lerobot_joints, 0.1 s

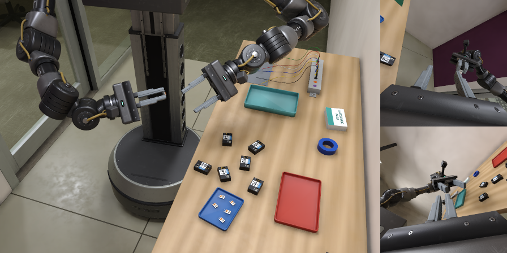R joints 54 -4 -60 51 -63 47 -117, 449 188 210, -46 88 11, 57 39 -72, 10. L joints -16 57 1 130 -31 -3 -77, 431 272 189, 63 -70 -34, -33 -63 71, 53. Torso joints 786. Camera 1172 437 803, -71 -16 -69, -22 98 -1
{"right_j1.pos": 53.8, "right_j2.pos": -4.1, "right_j3.pos": -60.0, "right_j4.pos": 51.2, "right_j5.pos": -63.3, "right_j6.pos": 46.7, "right_j7.pos": -117.3, "right_grip.pos": 9, "left_j1.pos": -15.8, "left_j2.pos": 57.5, "left_j3.pos": 1.0, "left_j4.pos": 130.1, "left_j5.pos": -31.4, "left_j6.pos": -2.8, "left_j7.pos": -76.9, "left_grip.pos": 48, "t1.pos": 785.8}

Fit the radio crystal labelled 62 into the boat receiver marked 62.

{"right_j1.pos": 55.0, "right_j2.pos": -2.8, "right_j3.pos": -62.1, "right_j4.pos": 56.4, "right_j5.pos": -61.9, "right_j6.pos": 42.2, "right_j7.pos": -121.2, "right_grip.pos": 0, "left_j1.pos": -11.6, "left_j2.pos": 59.7, "left_j3.pos": -2.3, "left_j4.pos": 129.6, "left_j5.pos": -35.1, "left_j6.pos": -9.4, "left_j7.pos": -79.4, "left_grip.pos": 48, "t1.pos": 785.8}
